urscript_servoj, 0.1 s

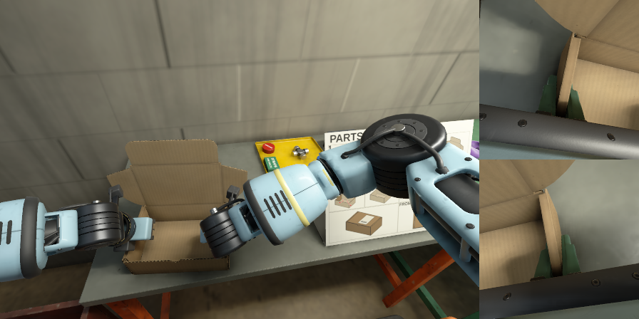R joints 114 12 -120 103 48 -72 115, 515 -39 26, 55 -7 -83, -13 -99 0, 9. L joints 108 42 -111 108 48 -58 76, 544 184 27, 47 -6 -88, -12 -99 1, 9. Torso joints 432. Base. Head -10 40. Camera 181 -15 553, 76 -13 -64, -17 -98 0
servoj([1.9815, 0.2023, -2.0866, 1.7922, 0.8331, -1.2501, 2.0045]) # right
rq_move(234) # right
servoj([1.8824, 0.7278, -1.9292, 1.8821, 0.8346, -1.0053, 1.3313]) # left
rq_move(233) # left
set_torso([0.432])
set_base([0.000, 0.000, 0.0000])
set_head([-0.1749, 0.6975])

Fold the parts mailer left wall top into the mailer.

servoj([1.9589, 0.1922, -2.1066, 1.7783, 0.7798, -1.2479, 2.0254]) # right
rq_move(240) # right
servoj([1.8484, 0.7097, -1.9377, 1.8379, 0.8202, -0.9799, 1.3271]) # left
rq_move(240) # left
set_torso([0.431])
set_base([0.000, 0.000, -0.0001])
set_head([-0.1723, 0.6977])
